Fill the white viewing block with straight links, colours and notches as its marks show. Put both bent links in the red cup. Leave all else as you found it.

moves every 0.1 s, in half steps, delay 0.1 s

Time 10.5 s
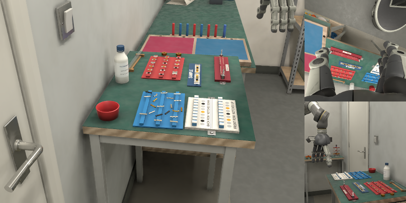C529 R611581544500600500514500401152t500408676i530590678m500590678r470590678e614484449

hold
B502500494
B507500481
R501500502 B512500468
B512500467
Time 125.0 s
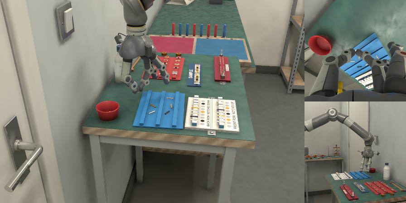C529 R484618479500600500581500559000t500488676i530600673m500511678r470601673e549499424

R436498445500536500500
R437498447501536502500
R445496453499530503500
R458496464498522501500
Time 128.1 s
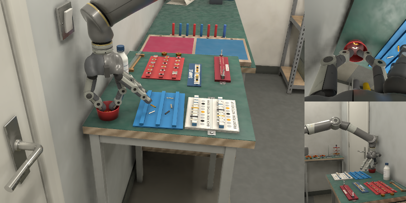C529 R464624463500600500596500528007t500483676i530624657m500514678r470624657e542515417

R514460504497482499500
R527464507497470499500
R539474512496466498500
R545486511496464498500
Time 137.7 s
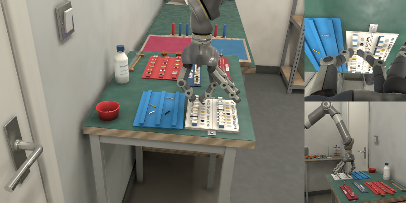C529 R536624476499600493599500484007t500484676i530625657m500514678r470624657e563478422

R488474495500488500500t500503499i500499500m500497499r500499500
R481482490503474501500t500507498i500498502m500491497r500495504
R474490487503466501500t500497501i500503498m500504502r500501499
R471494487502462499500m500504502r500503497
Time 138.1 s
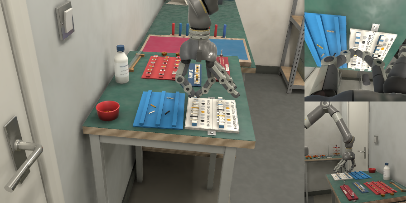C529 R533620474499600494600501498000t500488674i530623658m500508676r470618663e564476420

R472498488502462499500t500497502r500503497
R472500488503464501500t500499501r500505496
R472500488503464501500r500503497
R472498488503464501500r500507494
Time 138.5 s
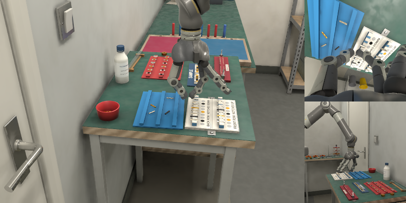C529 R527619471501600496597500526004t500485676i530624658m500512678r470619662e564477419

R472500488501464502500r500505496
R472500488501464502500
R475500489503464501500
R474500487503462501500r500501499
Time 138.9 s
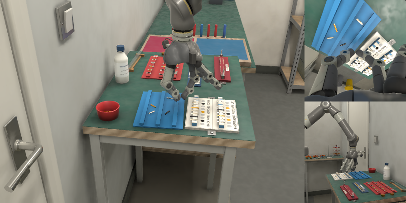C529 R521619469501600498585500552004t500485676i530624658m500512678r470624658e563477419

R472502488501462502500r500501499
R472504488501464502500
R476506491502468503500
R478510490501474502500
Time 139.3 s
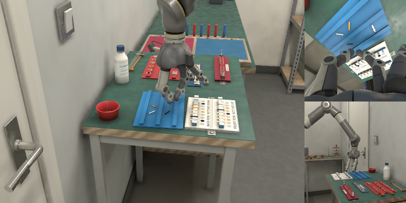C529 R514620466501600500567500574004t500485676i530624658m500512678r470625657e563478420

R484510493501482502500
hold
hold
hold
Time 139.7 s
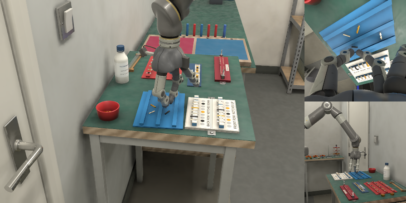C529 R512621465500600500559500581004t500485676i530624658m500512678r470625657e562479420

hold
R500512500
R500524500
R500528500
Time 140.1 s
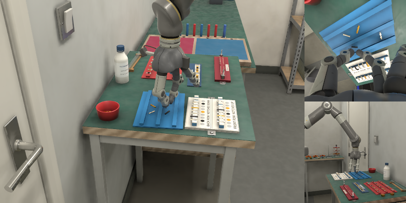C529 R512623465500600500559500581004t500485676i530624658m500512678r470625657e561481421

R500522500
R500514500
R500508500500500500500
R500506500
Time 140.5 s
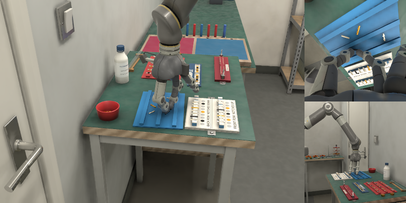C529 R512627465500600500559500581004t500485676i530624658m500512678r470625657e559483422

hold
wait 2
Rt500503500m500497500
Rt500505500m500496500
Rm500496500
